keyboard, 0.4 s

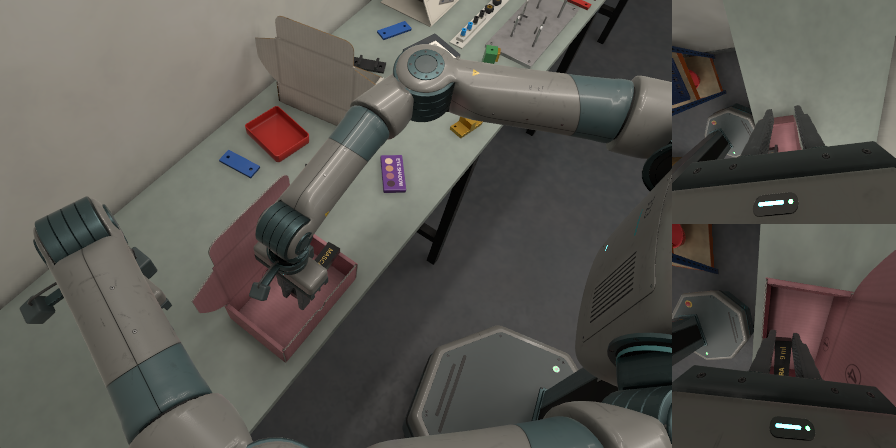R -71 922 384, 1 100 0, -79 0 61, 30. L -271 732 264, 0 100 0, -79 0 62, 40. Base. Camera 1825, 1 86 51, 100 -1 0

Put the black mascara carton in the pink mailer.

R> a4 f58 s4 x2
